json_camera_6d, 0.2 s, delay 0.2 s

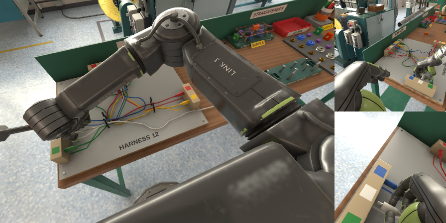R -292 77 490, -9 68 73, -38 -70 60, 0, tips 17 36 106, 19 57 108, 7 45 63, -10 43 56, -22 42 51. L -563 43 243, 59 53 60, -29 84 -46, 96, tips 15 12 123, 21 -106 124, 4 -106 125, -13 -107 122, -28 -104 102. Base. Head -23 57. Camera 487, 0 -55 -84
{"right": {"position": [-0.292, 0.077, 0.490], "rotation": [-0.919, 0.229, -0.320, -0.384, -0.700, 0.601], "gripper": 0.000, "thumb": [0.017, 0.036, 0.106], "index": [0.019, 0.057, 0.108], "middle": [0.007, 0.045, 0.063], "ring": [-0.010, 0.043, 0.056], "little": [-0.022, 0.042, 0.051]}, "left": {"position": [-0.563, 0.043, 0.243], "rotation": [0.750, -0.097, -0.654, -0.290, 0.840, -0.458], "gripper": 0.096, "thumb": [0.015, 0.012, 0.123], "index": [0.021, -0.106, 0.124], "middle": [0.004, -0.106, 0.125], "ring": [-0.013, -0.107, 0.122], "little": [-0.028, -0.104, 0.102]}, "base": [0.000, 0.000, 0.000], "head": [-0.398, 0.989]}

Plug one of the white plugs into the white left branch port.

{"right": {"position": [-0.309, 0.084, 0.487], "rotation": [-0.930, 0.174, -0.324, -0.346, -0.712, 0.611], "gripper": 0.000, "thumb": [0.020, 0.056, 0.094], "index": [0.024, 0.035, 0.089], "middle": [0.007, 0.045, 0.063], "ring": [-0.010, 0.044, 0.055], "little": [-0.021, 0.042, 0.051]}, "left": {"position": [-0.562, 0.043, 0.243], "rotation": [0.750, -0.098, -0.654, -0.290, 0.840, -0.459], "gripper": 0.096, "thumb": [0.015, 0.012, 0.123], "index": [0.021, -0.106, 0.124], "middle": [0.004, -0.106, 0.125], "ring": [-0.013, -0.107, 0.122], "little": [-0.028, -0.104, 0.102]}, "base": [0.000, 0.000, 0.000], "head": [-0.397, 0.988]}
